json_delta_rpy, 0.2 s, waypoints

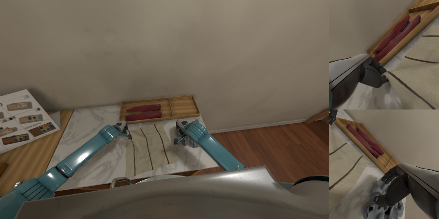R 379 -140 935, 0 0 -100, 100 8 0, 49, tips 15 15 124, 21 79 125, 4 79 125. L 450 203 877, 0 0 -100, -100 1 0, 0, tips 14 -46 122, 21 -53 125, 5 -50 123. Base. Camera 96 -9 1542, 60 -8 -79, -13 -99 0

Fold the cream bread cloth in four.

{"right": {"position": {"x": 0.5, "y": 0.8, "z": -0.9}, "thumb": {"thumb_x": 0.1, "thumb_y": -0.3, "thumb_z": 0.0}, "index": {"index_x": -0.1, "index_y": -0.5, "index_z": 0.0}, "middle": {"middle_x": 0.0, "middle_y": -0.7, "middle_z": 0.0}}, "left": {"position": {"x": 3.5, "y": 3.6, "z": -1.0}, "rotation": {"roll": 0.0, "pitch": 0.0, "yaw": -0.2}, "thumb": {"thumb_x": 4.9, "thumb_y": -26.0, "thumb_z": -14.3}, "index": {"index_x": -1.5, "index_y": 21.8, "index_z": -11.3}, "middle": {"middle_x": -0.4, "middle_y": 5.8, "middle_z": -3.5}}}
